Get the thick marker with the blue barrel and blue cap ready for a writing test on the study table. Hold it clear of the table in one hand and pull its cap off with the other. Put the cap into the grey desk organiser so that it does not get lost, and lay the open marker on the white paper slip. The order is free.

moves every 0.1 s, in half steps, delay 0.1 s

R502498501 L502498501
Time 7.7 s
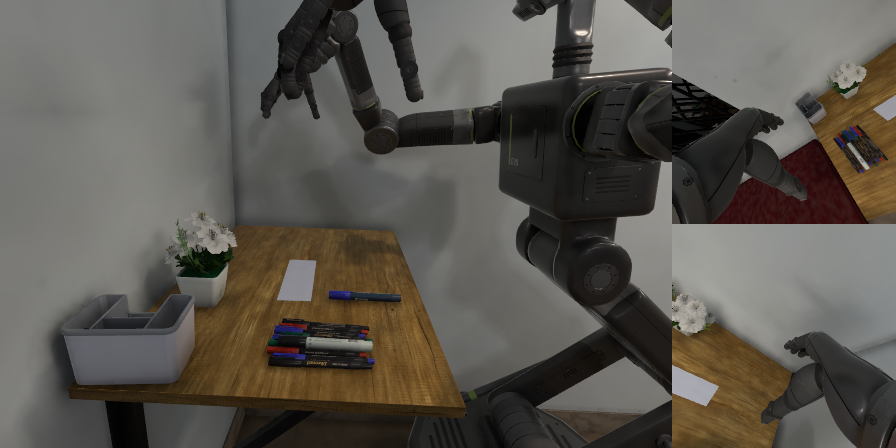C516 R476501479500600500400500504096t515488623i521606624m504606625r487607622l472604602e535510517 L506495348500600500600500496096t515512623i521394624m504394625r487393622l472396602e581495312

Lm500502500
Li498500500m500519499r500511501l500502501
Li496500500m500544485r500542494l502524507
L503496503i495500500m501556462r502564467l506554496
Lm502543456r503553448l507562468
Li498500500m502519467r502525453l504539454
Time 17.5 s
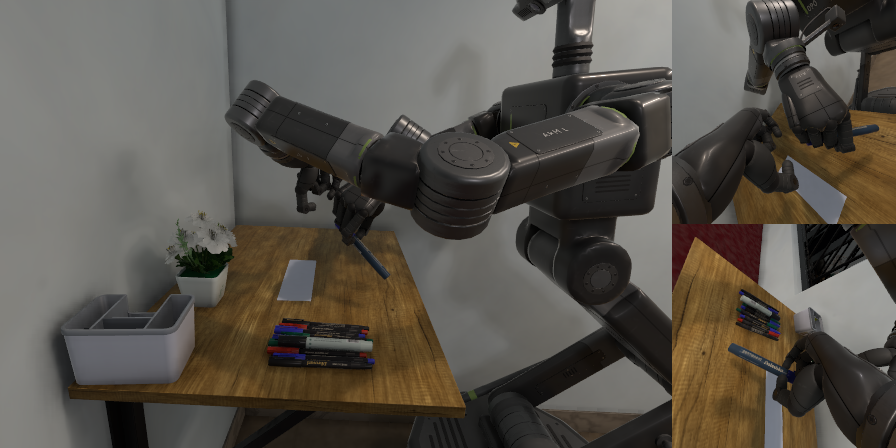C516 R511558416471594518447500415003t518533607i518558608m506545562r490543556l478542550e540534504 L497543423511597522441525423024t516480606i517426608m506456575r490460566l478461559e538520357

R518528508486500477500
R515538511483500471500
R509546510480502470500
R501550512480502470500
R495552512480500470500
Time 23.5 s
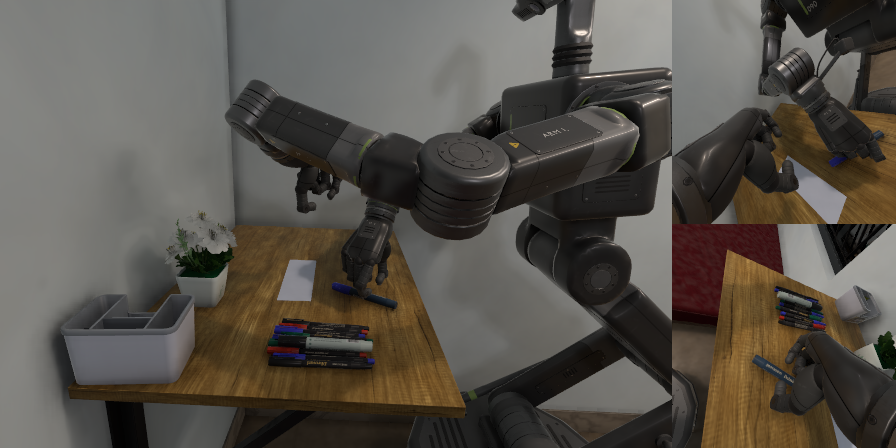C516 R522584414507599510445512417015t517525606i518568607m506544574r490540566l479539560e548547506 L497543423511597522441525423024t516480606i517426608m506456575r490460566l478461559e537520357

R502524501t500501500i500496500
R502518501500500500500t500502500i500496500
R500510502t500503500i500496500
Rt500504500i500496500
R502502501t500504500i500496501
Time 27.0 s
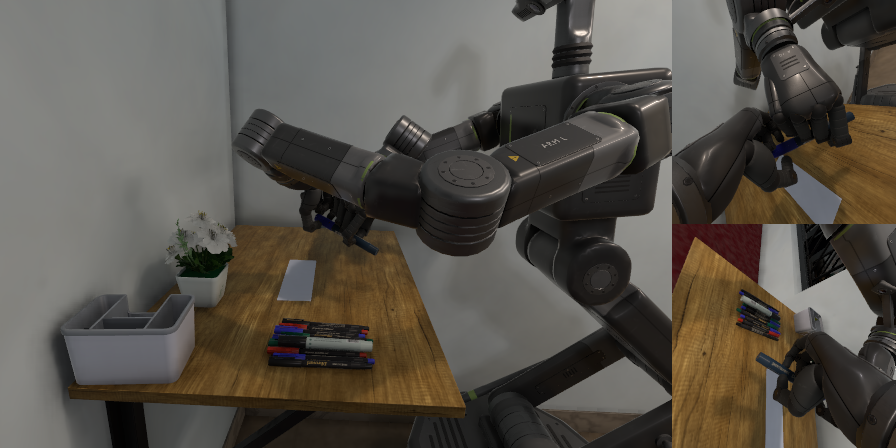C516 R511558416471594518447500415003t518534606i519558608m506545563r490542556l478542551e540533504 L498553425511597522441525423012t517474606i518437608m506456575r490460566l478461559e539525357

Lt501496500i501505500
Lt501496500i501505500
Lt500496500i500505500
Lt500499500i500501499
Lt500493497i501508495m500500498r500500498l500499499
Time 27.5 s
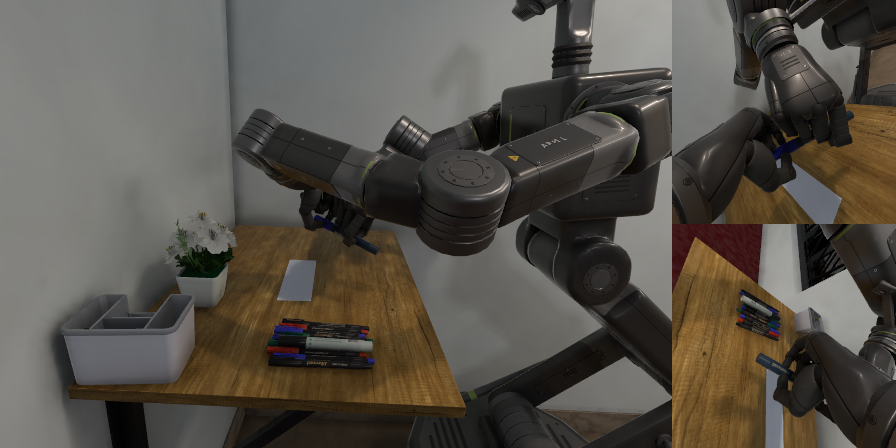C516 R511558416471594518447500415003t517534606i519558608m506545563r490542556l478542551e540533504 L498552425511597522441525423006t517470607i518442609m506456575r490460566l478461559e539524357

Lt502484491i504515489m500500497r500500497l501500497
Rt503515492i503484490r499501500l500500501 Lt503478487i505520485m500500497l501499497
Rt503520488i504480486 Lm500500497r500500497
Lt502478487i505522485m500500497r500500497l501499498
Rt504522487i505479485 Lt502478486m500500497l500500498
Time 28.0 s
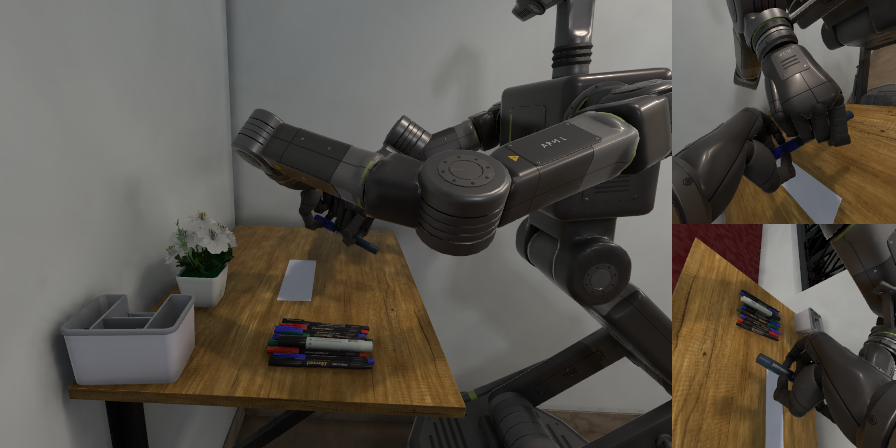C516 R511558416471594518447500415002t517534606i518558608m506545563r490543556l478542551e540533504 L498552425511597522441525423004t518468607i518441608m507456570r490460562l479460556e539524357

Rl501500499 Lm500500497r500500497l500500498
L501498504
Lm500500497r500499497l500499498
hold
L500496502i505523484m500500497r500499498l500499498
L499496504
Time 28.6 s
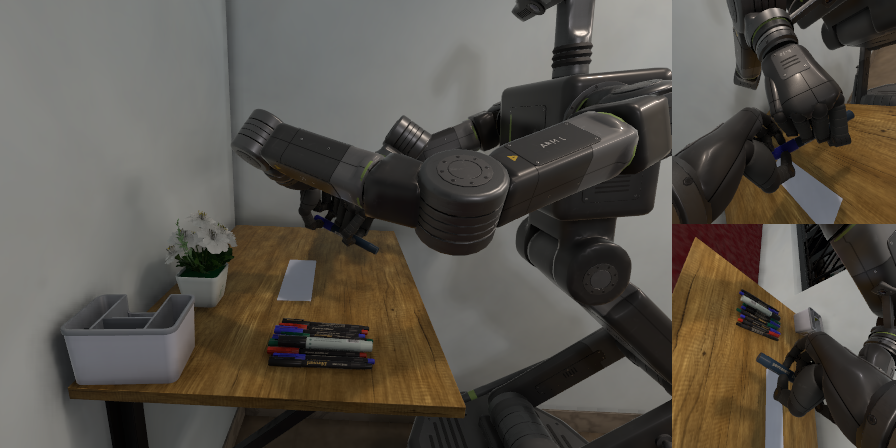C516 R511558416471594518447500415002t517534606i518558608m506545563r489543556l478542551e540533505 L498553425511597522441525423004t518467607i518441609m507456566r490459558l479459553e539524357

L495494505m500499498r500499498l500499498
R504498501 L492494508
L490492509
L486490510m500499499r499499499
L482486513
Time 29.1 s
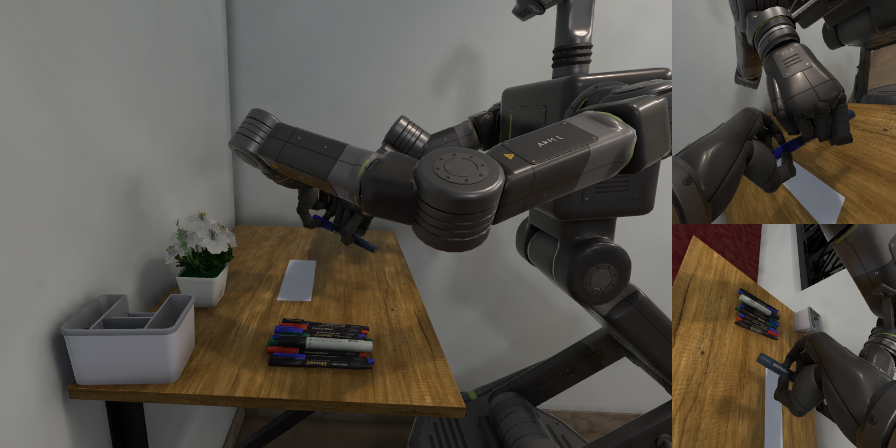C516 R511558417471594518447499415002t516534606i518558608m506545563r489543556l478542551e540533505 L497552426512597522441525423004t520468608i519442609m507455563r490458556l478458551e538524360

L479484515
L477484516
Rt503521488 L481488515498500500500
R502498501 L481488515
L482488513
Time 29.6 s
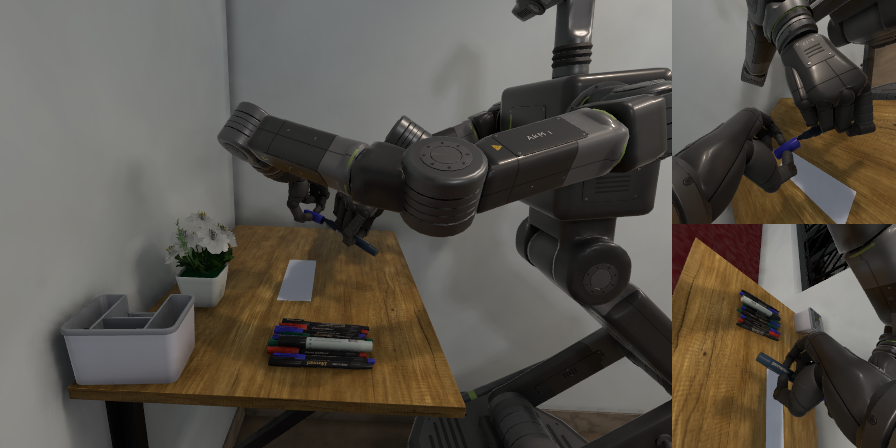C516 R511558416471594518447500415002t518534605i518558608m506545563r489543556l478542551e540533504 L491549429511597522441524423004t520468608i518442609m507454563r490457556l478458551e534520367

L486492510
L490492509
L493494506
hold
hold
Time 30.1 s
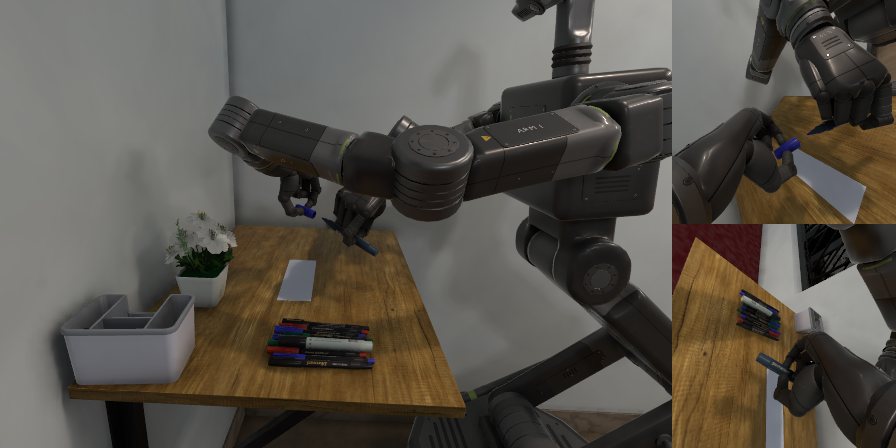C516 R512558416471594518447500415002t518535605i518558608m506545563r489543556l478542551e540533504 L488548431511597522441524423004t520468608i518442609m507454563r490457556l478458551e533518371

Rt503520489i505478484
hold
R500498502500502500500t503519490i505480485 L500496500t498480486i505521485
R494500508498508499500t503515493i504483488r500500499 L490490486499494506500t497483488i504517488
R485502514495516497500t502512495i503485490 L476482471499488513500t497486490i503515490
R473504523493524496500t502511496i503487491 L458478448498482519500t497488492i503514491
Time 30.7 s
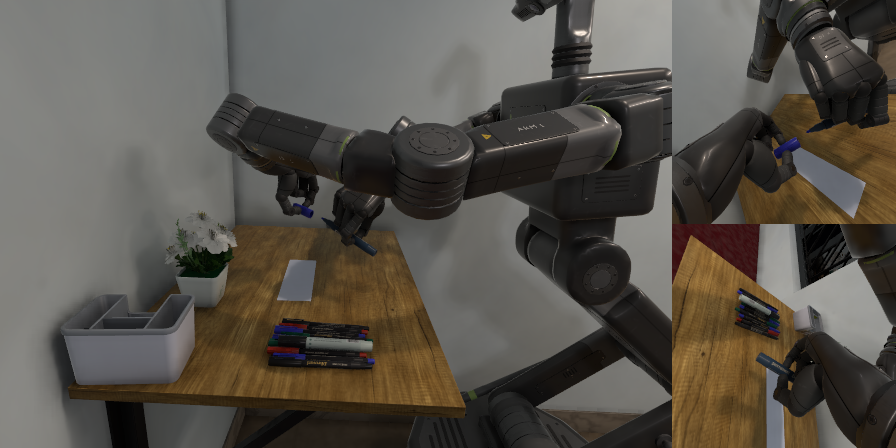C516 R510559418473595518443499418002t518534606i518558608m506545563r490543556l478542550e540533505 L485547428506597522443522420004t519467607i518442609m507454563r490457556l478458551e533517368

R465506527490532494500t501510496i502488492 L444480433496478524500t497490493i503513492e508474459
R462508530488536495500t501509497i502489493 L436484425497474528500t498491494i502512493e510474456
R462510530488536495500 L434486424497472528500t498492494
R462510530488534495500t501508497i502490494 L436488425497474528500t499493495i500511493
R463512532488536495500 L436492425497474528500i499510494
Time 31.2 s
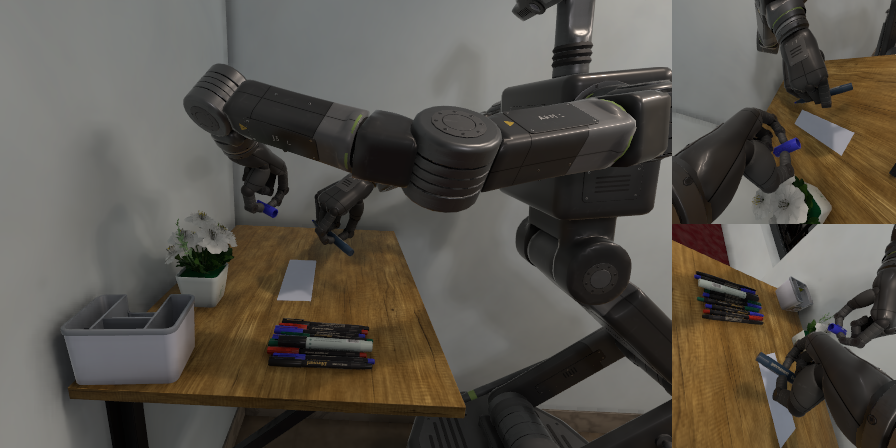C516 R501562424483597515421496439004t518533607i518558608m506545563r490543556l478542550e542537507 L468543410480596518459509409004t517467607i521442609m507454563r490457556l478458551e536512358

R463514532488536495500 L436492423497474528500
R464516529488536495500i502491494 L436494425495474528500t500494496
R466518529490536494500 L436498425495474528500
R468520529490536494500 L435502427497474528500
R470524528488536495500i502491495 L434508426497472530500
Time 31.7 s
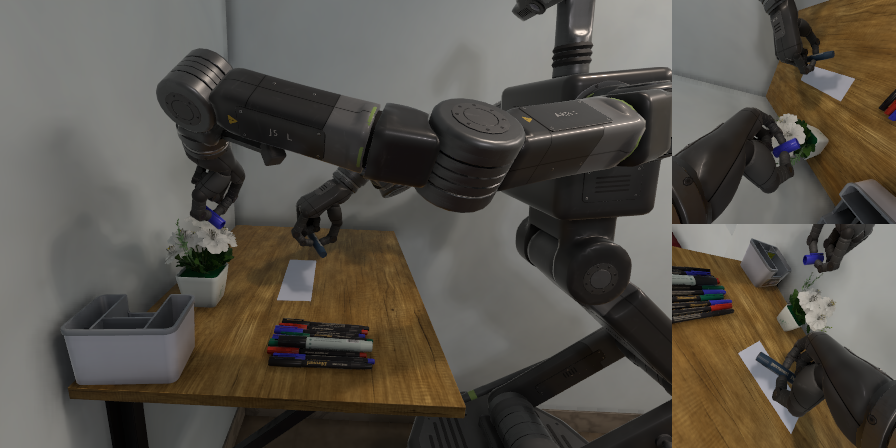C516 R492567432493599510406496467004t518532607i518558607m506545563r490543556l478542550e544541507 L450543390455589508480498402004t516467606i519441609m507454563r490457556l478458551e538511353

R471528526488536495500 L435514427495472530500
R475534523488536495500e507514494 L437526429495474528500
R480536517488534495500 L443536436496476526500
R489532513491526496500 L460542456497480521500
R496522507495518497500 L480538478498484517500e511526487
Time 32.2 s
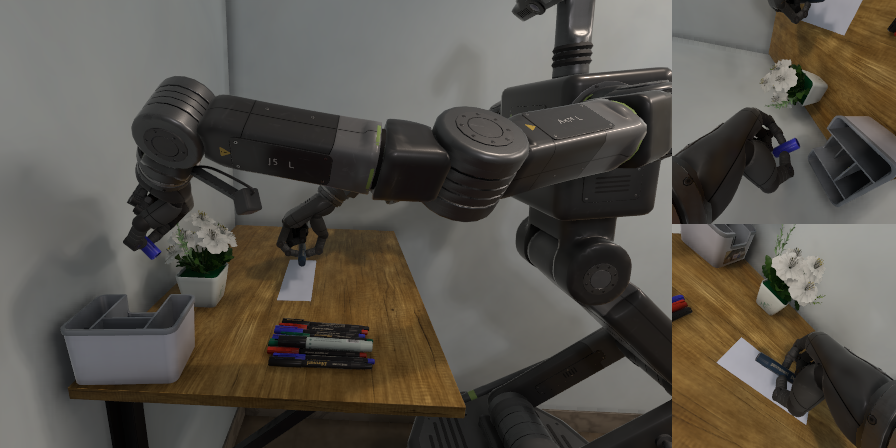C516 R486575436499600501400499496004t518532607i519558608m506545563r490543556l478542550e546545506 L434550372436577494502494400004t516467606i519441609m507454563r490457556l478458551e539514352

R500508502498510499500 L497522495e509516487
L502506500499498504500
hold
Lt501495497
R500498502
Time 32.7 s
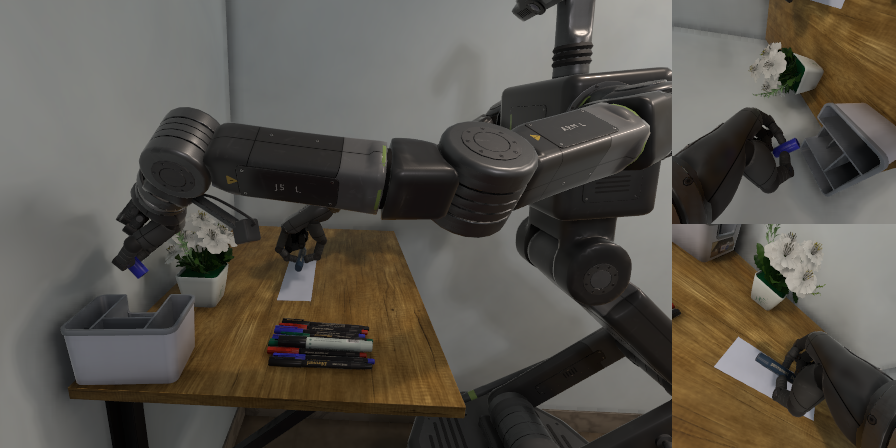C516 R486577436500600500400500500004t518532607i519558608m506545563r490543556l478542550e547546505 L432553371433574491506493400004t517467607i519441609m507454563r490457556l478458551e540516350

hold
R502500501 L503500503
R502506501 L503512505
R500516502 L503530505
R499526502 L503546505
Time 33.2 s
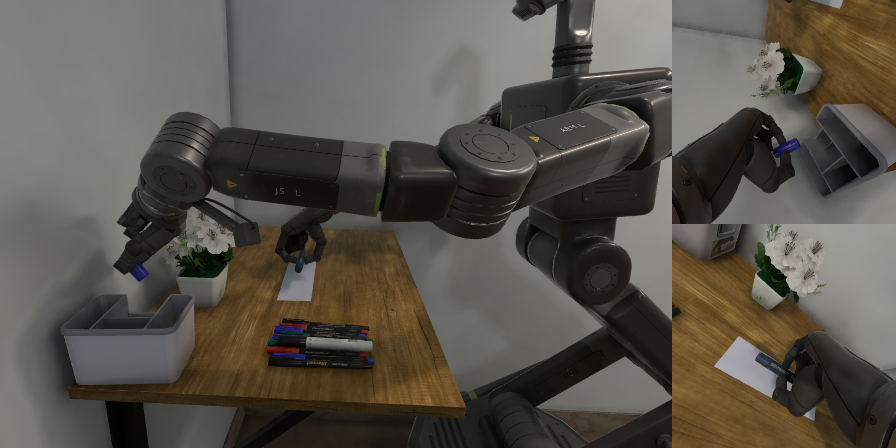C516 R486579436500600500400500500004t518532607i519558608m506545563r490543556l478542550e547546505 L433556372433574491506493400004t517467607i519442609m507454563r490457556l478458551e540518351

R500530500 L503552503
R502530500 L502552501
R502526501 L502544501
R503520503 L503534503
R500512502 L502522501
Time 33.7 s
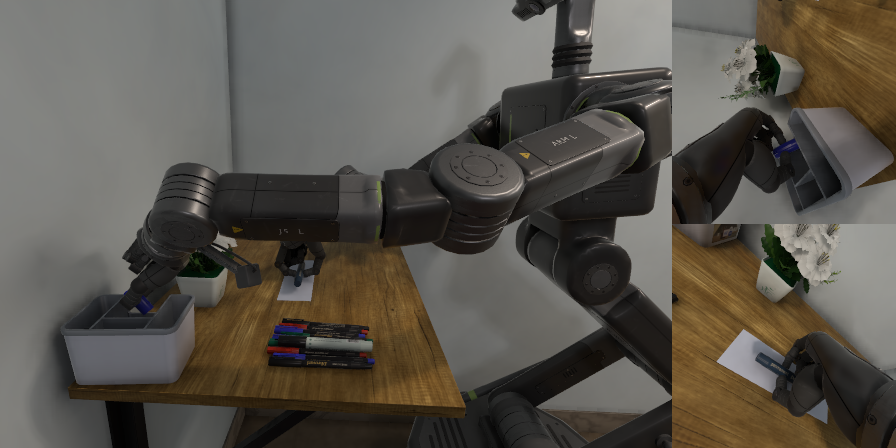C516 R485586436500600500400500500004t518532607i519558608m506545563r490543556l478542550e549549505 L432569372434574491506493400004t517467607i519442609m507454563r490457556l478458551e540523354

R500504502 L502512501
R502502501 L502506501
hold
hold
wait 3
L504494501
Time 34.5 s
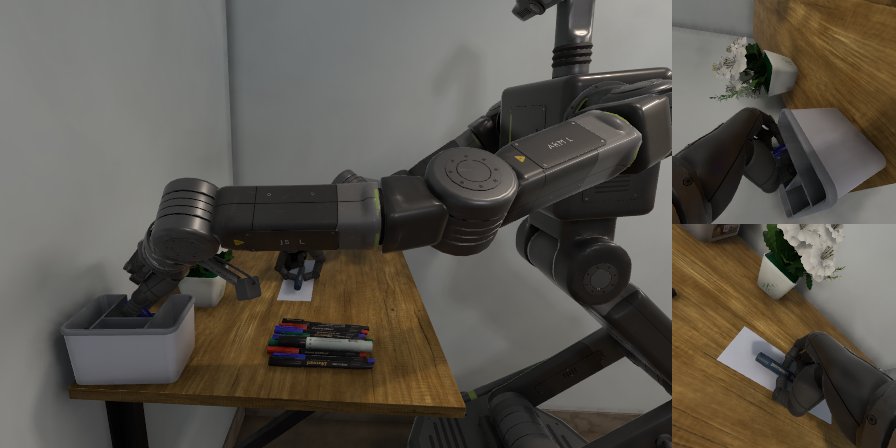C516 R485587436500600500400500500004t518532607i519558608m506545563r490543556l478542550e549550505 L432571372433574491506493400004t517467607i519442609m507454563r490457556l478458551e539524356

hold
L505496503
hold
hold
hold
Rt500504498i500496498 Lt500497498i500506497
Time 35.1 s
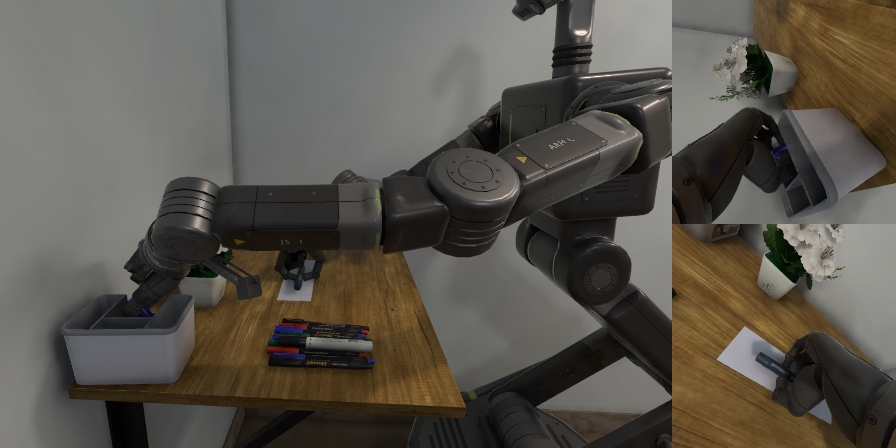C516 R485587436500600500400500500004t518532607i519558608m506545563r490543556l478542550e549550505 L433571372433574491506493400004t517467607i519442609m507454563r490457556l478458551e540524355

Rt500501500i500499500 Lt501500500i500501500
Rt500499500i500501500 L503496503t500501500i500499500
Rt500498500i500501500 Lt500502500i501498500
Rt500497500i500502499 Lt499503499i500498499
Rt500496501i500503500 Lt500503500i500497500
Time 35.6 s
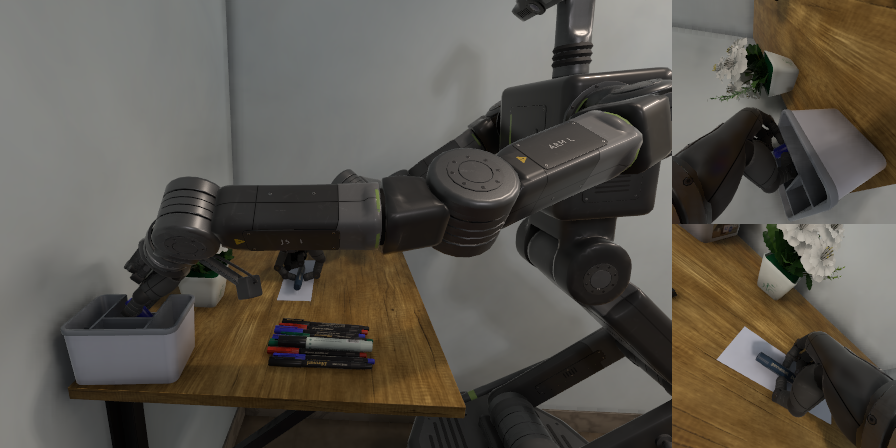C516 R485587436500600500400500500007t518530607i519560608m506545563r490543556l478542550e549550505 L432571372433574491506493400007t518469607i519439609m507454563r490457556l478458551e540524355

Rt499491500i499510499m500499504r500499504l500498502 Lt500505500i499494499m500501504r500500503l500501503
Rt498490500i498512500m500498507l500498505 Lt500502500m500502507r500501503
Rt498494500m500498508r500498507l500499504 Li499497499m500502507r500502507l501502506
Rt499498499m500500506l501499506 Lt500499500m500501507r500501504l500501504
Rt500501499m500501504r500500504 Lm500500505l500500503
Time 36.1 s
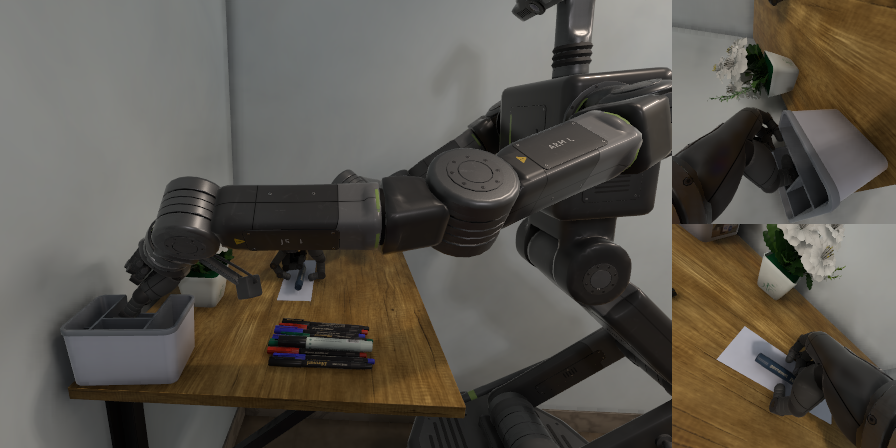C516 R485587436500600500400500500022t516521608i517572607m506543571r490541562l478540555e549550505 L432571372433574491506493400012t517473606i517434608m507457570r490459562l478460556e540524355

Rm500501503r500500502l501499504 Lr500500502l500500502
Rr500500502
L503496503r500500502
R500496502r500500502 L503494503r500500502l501500501
R500494502 Lm500500501l501500501
R502486501 L502486501
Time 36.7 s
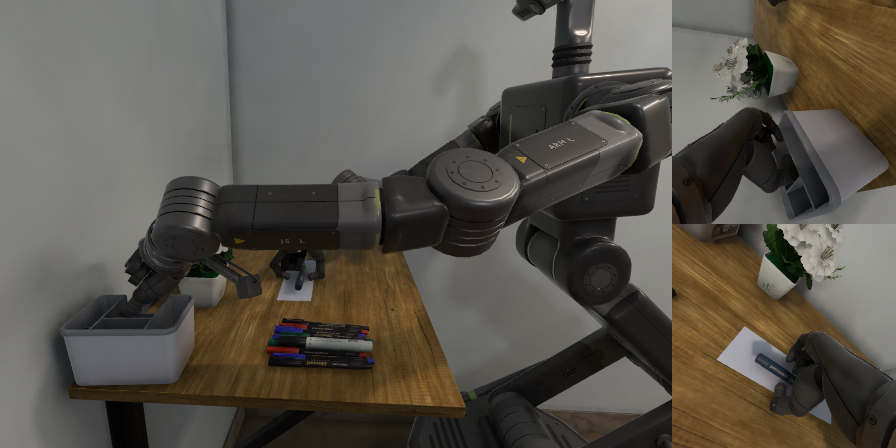C516 R485587436500600500400500500022t517521607i517573607m506544574r490541566l479539559e549549505 L432570372433574491506493400012t517472607i517434608m507457574r490459565l478460559e540524355

R502476501 L504476501r500501501l500501501
R502458501 L505456503
R502438501e482474500 L505436503
R508420500e478468501 L509418502
R519414502e480468501 L519412502l501500500
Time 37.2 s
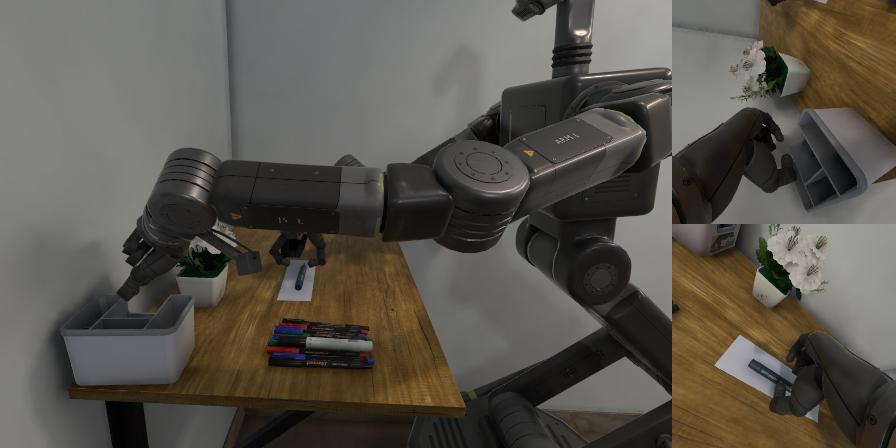C516 R486575436500600500400500500022t517521607i517573607m506544574r490541566l479539559e546545505 L433559372433574491506493400012t517472607i517434608m507457574r490460566l478461560e541520351

R529422501 L531422501
R537434501 L539434501e525478453
R535450500 L537450501
R527466502e490484502 L527464502
R515482502e491486504 L515480502
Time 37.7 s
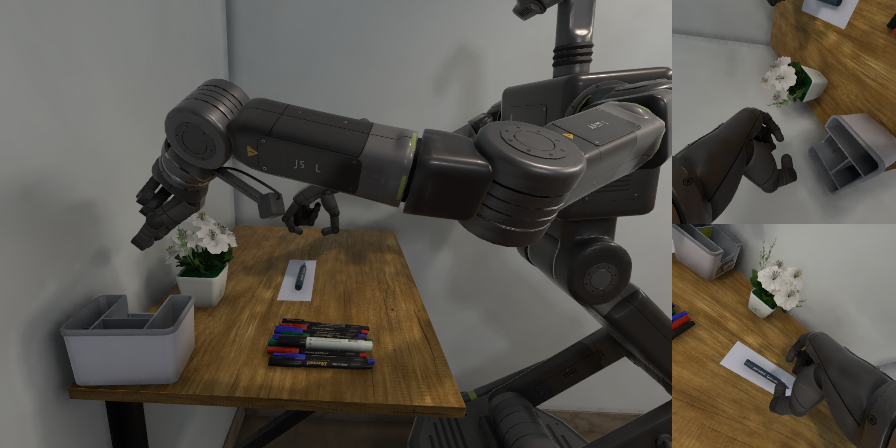C516 R493561436500600500400500500022t517521607i517573607m506544574r490541566l479539559e544540506 L441544372433574491506493400012t517472607i517434608m507457574r490460566l479461560e546516340

R507490502e495490503 L507490502
R502496501
hold
hold
hold
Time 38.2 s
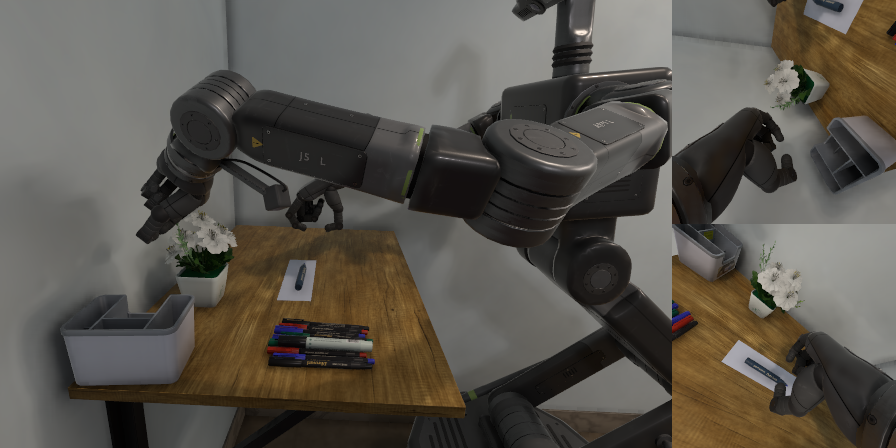C516 R494560436500600500400500500022t517521607i517573607m506544574r490541566l479539559e543539506 L441543372433574491506493400012t517472607i517434608m507457574r490460566l479461560e547515340

hold
hold
hold
hold
hold
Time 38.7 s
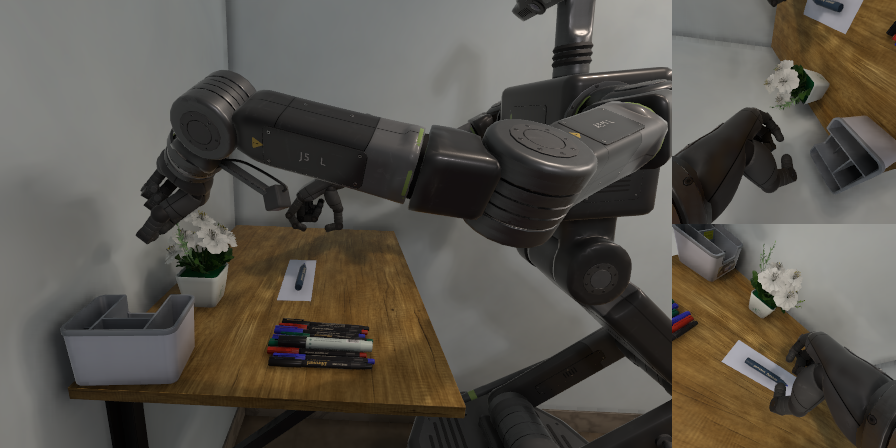C516 R494560436500600500400500500022t517521607i517573607m506544574r490541566l479539559e543539506 L441543372433574491506493400012t517472607i517434608m507457574r490460566l479461560e547515340

done
